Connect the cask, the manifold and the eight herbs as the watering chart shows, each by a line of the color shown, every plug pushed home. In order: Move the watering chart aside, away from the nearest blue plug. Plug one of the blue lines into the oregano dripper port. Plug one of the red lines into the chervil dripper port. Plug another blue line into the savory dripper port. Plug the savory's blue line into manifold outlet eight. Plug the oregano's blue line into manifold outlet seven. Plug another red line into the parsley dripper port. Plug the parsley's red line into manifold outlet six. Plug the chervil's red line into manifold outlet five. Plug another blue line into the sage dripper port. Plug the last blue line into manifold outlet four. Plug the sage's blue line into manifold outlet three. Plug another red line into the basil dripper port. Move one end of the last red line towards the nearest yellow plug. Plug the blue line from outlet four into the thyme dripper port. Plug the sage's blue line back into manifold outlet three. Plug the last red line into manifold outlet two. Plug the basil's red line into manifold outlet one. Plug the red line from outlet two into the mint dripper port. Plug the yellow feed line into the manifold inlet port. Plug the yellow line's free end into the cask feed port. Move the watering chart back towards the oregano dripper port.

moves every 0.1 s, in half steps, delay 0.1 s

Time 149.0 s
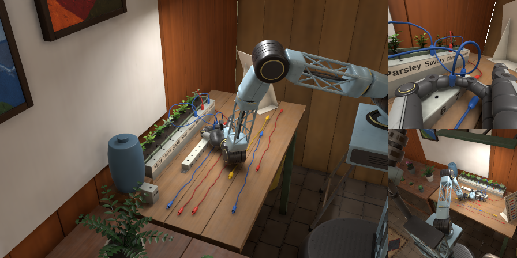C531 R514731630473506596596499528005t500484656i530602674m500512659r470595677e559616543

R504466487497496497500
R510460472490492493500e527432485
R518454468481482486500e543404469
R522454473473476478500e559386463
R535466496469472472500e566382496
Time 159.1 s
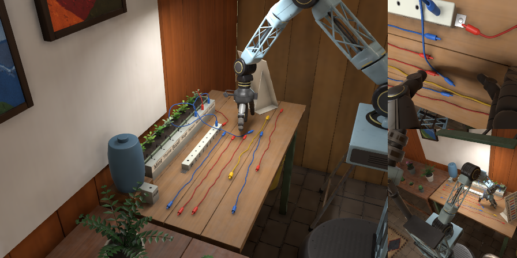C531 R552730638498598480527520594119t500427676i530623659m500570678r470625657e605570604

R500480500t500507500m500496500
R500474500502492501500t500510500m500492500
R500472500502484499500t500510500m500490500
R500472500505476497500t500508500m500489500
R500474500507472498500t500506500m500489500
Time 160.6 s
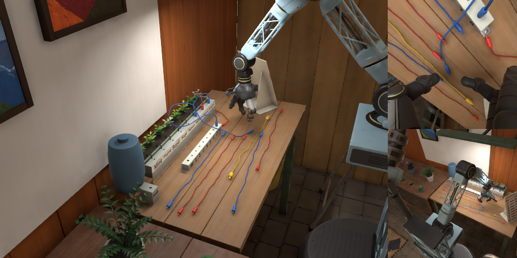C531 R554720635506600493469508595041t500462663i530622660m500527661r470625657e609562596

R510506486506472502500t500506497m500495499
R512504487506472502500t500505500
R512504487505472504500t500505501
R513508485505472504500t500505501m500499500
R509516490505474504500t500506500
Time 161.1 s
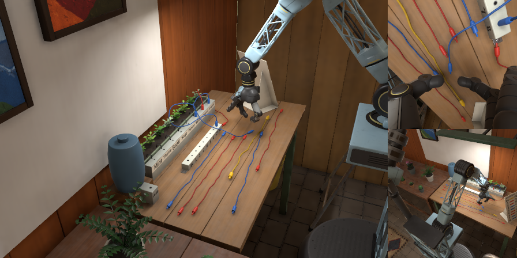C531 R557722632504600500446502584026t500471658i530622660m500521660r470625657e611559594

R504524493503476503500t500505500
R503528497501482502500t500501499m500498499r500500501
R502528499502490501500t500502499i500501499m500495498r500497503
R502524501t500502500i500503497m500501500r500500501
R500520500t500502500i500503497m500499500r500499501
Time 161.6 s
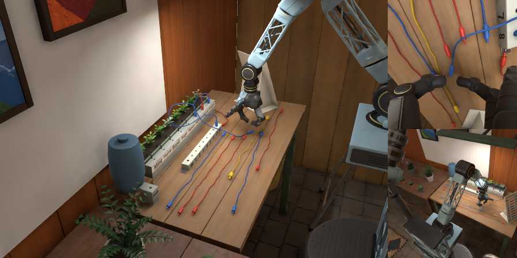C531 R558728630502600503433499574019t500476657i530621660m500518659r470623658e610561595

R500512500i500505496m500503501r500501499
R500504500
Rr500503497
Ri500501499
hold
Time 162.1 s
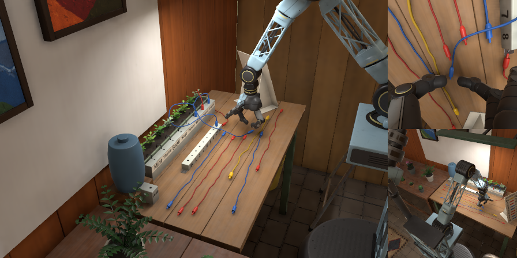C531 R558730631502600503433499574020t500477658i530625657m500520660r470622659e608562596

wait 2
R499524502500510500500
R501548502499520502500
R499554502500516500500
R500538500500506500500
R501526498
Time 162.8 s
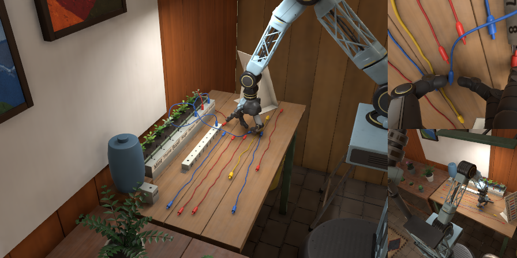C531 R558737631502600503440499580020t500477658i530625657m500521660r470622659e604567597

R502522501
hold
hold
Rt500500501
Rt500502501m500498501r500503498
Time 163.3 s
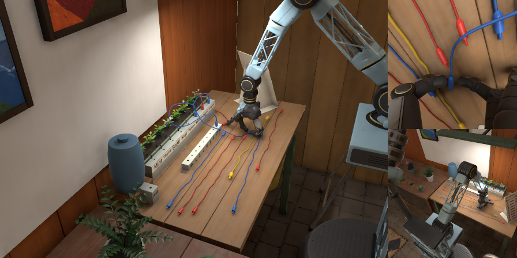C531 R558741631502600502441499580020t500477657i530625657m500521659r470622659e601570599

Rt500505501m500496501
Rm500495500
Rm500495500
Rt500504500m500495500
Rt500504500m500495500
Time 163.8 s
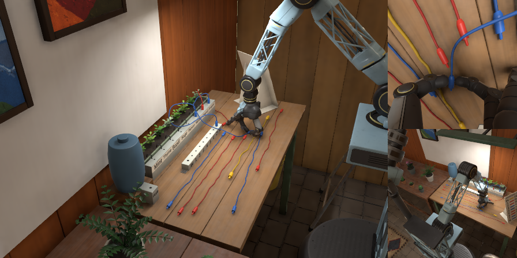C531 R558741631502600502440500580012t500480658i530625657m500515660r470624657e601570599

Rt500504500m500495500
Rt500503498i500499501m500495497r500499501
Rt500508495i500495504m500486492r500494505
Rt500514492i500493506m500479486r500493506
Rt500514492i500493506m500479486r500492506
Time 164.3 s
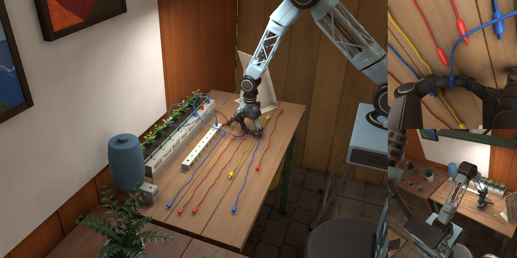C531 R558741631502600502440500580006t500482657i530622659m500511659r470621660e601570599

Ri500492506m500479487r500492506
R500504500t500514492i500492506r500492506
Ri500492506r500492505
Ri500492506r500492505
Rt500513493m500480488r500492505
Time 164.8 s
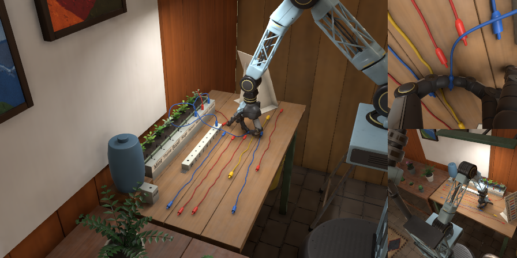C531 R558741631501600504441498580004t500483657i530617663m500510659r470614665e601569598

R502504499t500511495i500492506m500484491r500492505
R502498499t500509496m500487493r500492505
R502488499t500507497m500490495r500493504
R502478499t500505498i500497502m500494497r500496503
R501468498t500504498i500501499m500495497r500502499
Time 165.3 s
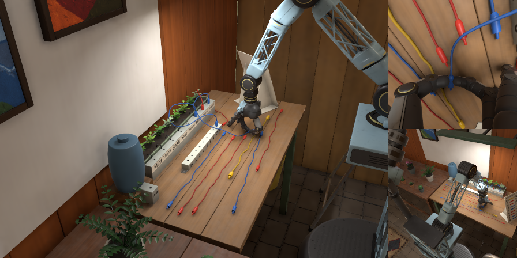C531 R558740631502600504440498580005t500482658i530611668m500511660r470607670e602568597

R500460500i500504497m500495497r500506497
R500462500i500503498r500507496
R500476500i500502498m500494497r500505496
R500492500i500502499r500503498
Rr500502498
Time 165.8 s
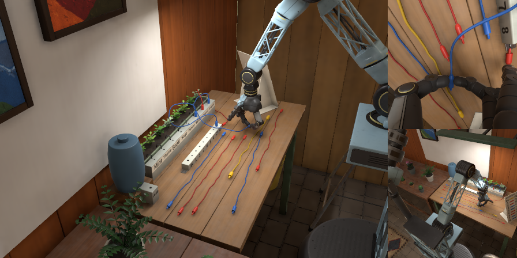C531 R558732631502600503440499580006t500482658i530614665m500512660r470614666e607563595

hold
R501492498500502500500i500502498
R501468496499506502500i500503497
R500446485501514504500
R500438458503528509500i500499501r500501500
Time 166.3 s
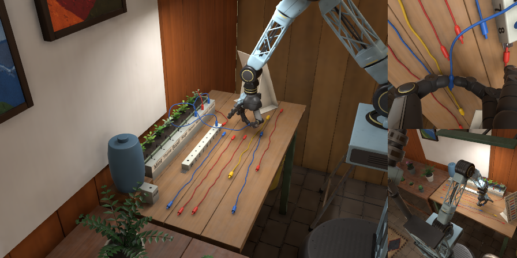C531 R558728630501600503443499582006t500482658i530618663m500512660r470615664e608562594

R496450430506538514500
R494468415507544519500
R496482415506546521500
R497490426505542520500i500501499
R494494434503538520500e509482442
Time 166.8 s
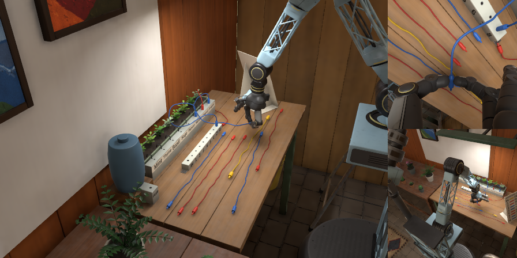C531 R557718612489599510476488596006t500482658i530616664m500512660r470616664e614551576

R492496443503536520500e504488445
R487498450505534520500i500499500r500500499e497492441
R483498453505534520500
R474498469506536523500
R460500494506540529500
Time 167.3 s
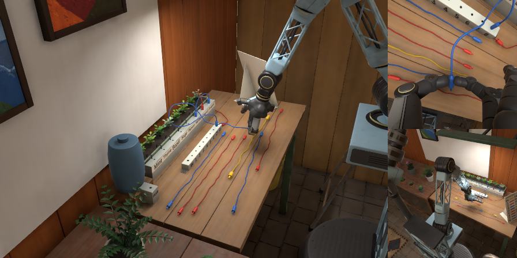C531 R553717599476595518511484598006t500482658i530616664m500512660r470616664e614547561

R450502514509542534500
R448502528510544536500
R449502531514542537500
R451502531517540541500
R452502530520538539500e435550443
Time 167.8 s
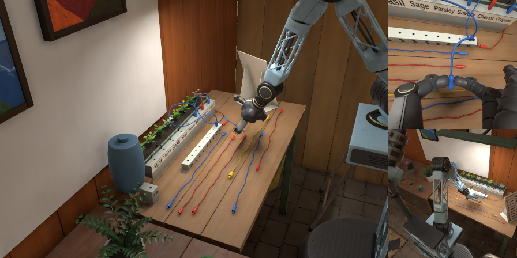C531 R541717605459583539551485585006t500482658i530616664m500512660r470616663e606552550

R452502528524538540500e429562431
R451502523528536540500
R453506524530536538500
R453506526533534537500
R453506524537532536500
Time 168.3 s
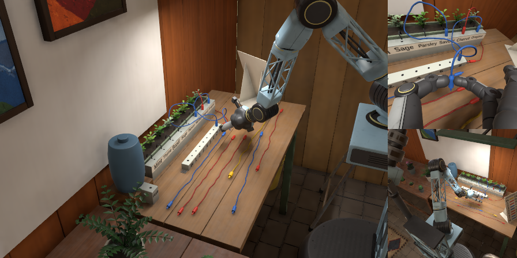C531 R529717612453556568579493561006t500482658i530616664m500512660r470616663e589568535

R455508526540532533500e423618436
R456510529541532531500e424618474
R460518536540530526500e427616516
R468526545537528521500e431620523
R476530545531522515500
